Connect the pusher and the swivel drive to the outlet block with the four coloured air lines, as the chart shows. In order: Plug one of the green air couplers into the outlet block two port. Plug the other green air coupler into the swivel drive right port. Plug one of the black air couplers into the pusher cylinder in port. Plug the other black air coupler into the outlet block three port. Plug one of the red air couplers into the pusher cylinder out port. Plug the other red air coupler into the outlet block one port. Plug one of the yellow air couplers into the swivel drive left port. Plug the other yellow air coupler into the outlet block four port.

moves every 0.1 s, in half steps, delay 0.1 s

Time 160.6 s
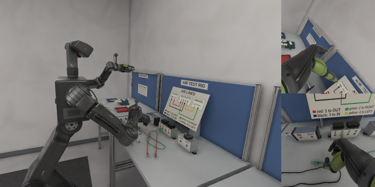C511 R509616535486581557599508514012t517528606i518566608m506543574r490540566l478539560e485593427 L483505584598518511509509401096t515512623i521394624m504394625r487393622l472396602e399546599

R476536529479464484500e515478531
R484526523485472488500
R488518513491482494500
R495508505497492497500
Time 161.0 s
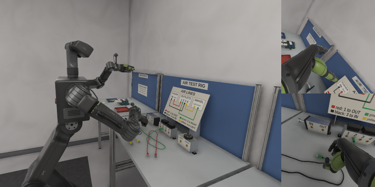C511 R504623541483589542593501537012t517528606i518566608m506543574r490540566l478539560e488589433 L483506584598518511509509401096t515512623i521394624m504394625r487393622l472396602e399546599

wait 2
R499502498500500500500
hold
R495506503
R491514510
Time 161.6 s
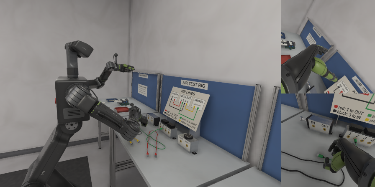C511 R504624541483590540592500539012t517528606i518566608m506543574r490540566l478539560e488589434 L483505584598518511509509401096t515512623i521394624m504394625r487393622l472396602e399546599

R489526520
R487534526501502498500
R488536524
R493532513
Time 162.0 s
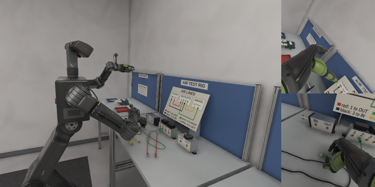C511 R502628546483590541592500538012t517528606i518566608m506543574r490540566l478539560e485591438 L483505584598518511509509401096t515512623i521394624m504394625r487393622l472396602e399546599

R497524503
R498518499
hold
hold
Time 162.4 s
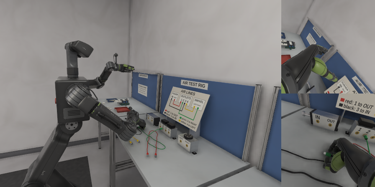C511 R501634548483590541592500538012t517528606i518566608m506543574r490540566l478539560e483593440 L483505584598518511509509401096t515512623i521394624m504394625r487393622l472396602e399546599

R499504498
hold
Rt500503500i500496500
Rt500505500i500495500
hold
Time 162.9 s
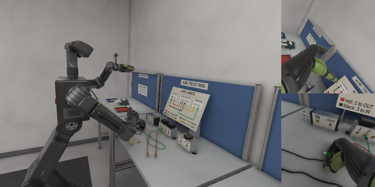C511 R501634548484590541592500538010t518529606i518565608m506543574r490540566l478539560e483593440 L483505584598518511509509401096t515512623i521394624m504394625r487393622l472396602e399546599

Ri501495500
Ri501495500
Rt499502500i500495500
Rt499502500i500495500
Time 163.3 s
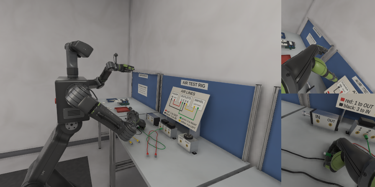C511 R501634548484590541592500538003t518533606i519559608m506543574r490540566l478539560e483593440 L483505584598518511509509401096t515512623i521394624m504394625r487393622l472396602e399546599

Rt499500500i500499499
Rt500504498i501495497m500500498r500501499l501500498
Rt501509496i502491495m500500497r500500497
Rt501510496i502490495m500500497l501500497
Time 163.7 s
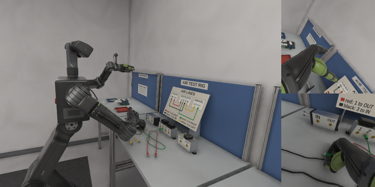C511 R500634548483590541592500538002t518533606i519557607m506543573r490540565l479539559e483593440 L483505584598518511509509401096t515512623i521394624m504394625r487393622l472396602e399546599

Rm500500497r500500497
Rt501510496i502490495m500500497r500500497l501500498
Rm500500497r500500497l500500498
Rm500500497r500500497l500500498
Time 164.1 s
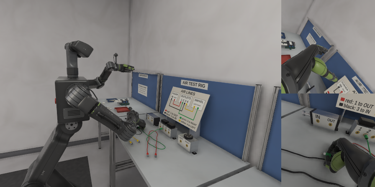C511 R500634548484590541592500538001t518534606i520557608m506543569r490540562l479540556e483593440 L483505584598518511509509401096t515512623i521394624m504394625r487393622l472396602e399546599

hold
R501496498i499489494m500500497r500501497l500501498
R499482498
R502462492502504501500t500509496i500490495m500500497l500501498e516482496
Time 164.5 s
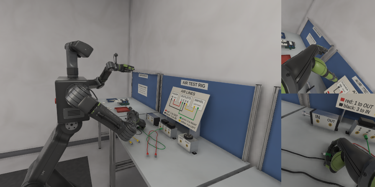C511 R501633548484590541592500538001t518534606i519556608m506543566r490540559l479540554e483593440 L483505584598518511509509401096t515512623i521394624m504394625r487393622l472396602e399546599

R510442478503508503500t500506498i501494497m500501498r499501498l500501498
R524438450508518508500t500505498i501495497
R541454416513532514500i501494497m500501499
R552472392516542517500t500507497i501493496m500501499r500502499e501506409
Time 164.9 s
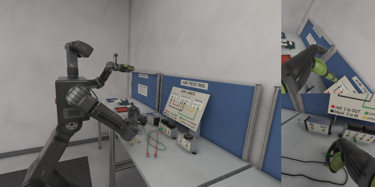C511 R504622541484587546596502528001t518534606i518556608m506544563r490541556l478541552e486590436 L483505584598518511509509401096t515512623i521394624m504394625r487393622l472396602e399546599

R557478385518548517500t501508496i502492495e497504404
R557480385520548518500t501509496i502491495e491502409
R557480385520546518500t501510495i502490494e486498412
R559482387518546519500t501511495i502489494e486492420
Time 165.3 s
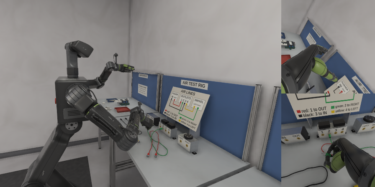C511 R517616517492578562599514495001t518534606i519556608m506545563r490543556l478541551e486592415 L483505584598518510509509401096t515512623i521394624m504394625r487393622l472396602e399546599

R560486392515546521500e487488430
R561492396513546520500t501509495i501491494e489486441
R564498401511546520500t501506497i497494496l500501499e492484452
R563504409509544521500t502505497i497495497
